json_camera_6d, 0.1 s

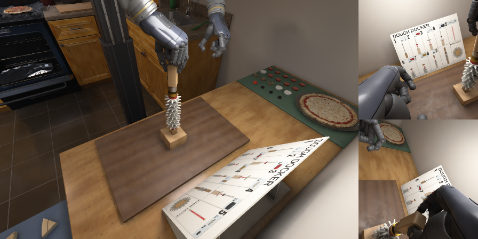R -19 -144 450, -2 69 73, 98 15 -12, 11, tips 16 29 124, 16 64 125, 7 45 63, -10 43 56, -22 42 51. L 106 -243 606, -36 78 50, -54 -62 57, 30, tips 16 -16 107, 16 -78 108, 6 -44 74, -10 -40 66, -22 -39 59. Base. Camera 584, 2 -69 -72
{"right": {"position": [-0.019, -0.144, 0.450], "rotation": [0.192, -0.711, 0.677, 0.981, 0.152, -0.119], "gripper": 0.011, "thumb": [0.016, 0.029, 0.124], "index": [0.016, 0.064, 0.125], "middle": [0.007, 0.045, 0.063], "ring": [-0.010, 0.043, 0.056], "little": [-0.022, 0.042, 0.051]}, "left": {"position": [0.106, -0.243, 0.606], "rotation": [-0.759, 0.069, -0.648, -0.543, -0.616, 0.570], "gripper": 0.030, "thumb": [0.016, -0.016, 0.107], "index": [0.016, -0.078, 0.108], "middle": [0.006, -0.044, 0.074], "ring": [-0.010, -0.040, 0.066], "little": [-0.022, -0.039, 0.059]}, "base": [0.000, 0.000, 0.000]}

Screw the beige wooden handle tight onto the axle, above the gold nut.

{"right": {"position": [-0.019, -0.142, 0.452], "rotation": [0.192, -0.711, 0.676, 0.981, 0.152, -0.119], "gripper": 0.000, "thumb": [0.017, 0.045, 0.119], "index": [0.018, 0.048, 0.120], "middle": [0.007, 0.045, 0.062], "ring": [-0.010, 0.044, 0.056], "little": [-0.022, 0.042, 0.051]}, "left": {"position": [0.106, -0.243, 0.606], "rotation": [-0.759, 0.069, -0.648, -0.543, -0.616, 0.570], "gripper": 0.030, "thumb": [0.016, -0.016, 0.107], "index": [0.016, -0.078, 0.108], "middle": [0.006, -0.044, 0.073], "ring": [-0.010, -0.041, 0.065], "little": [-0.021, -0.039, 0.059]}, "base": [0.000, 0.000, 0.000]}
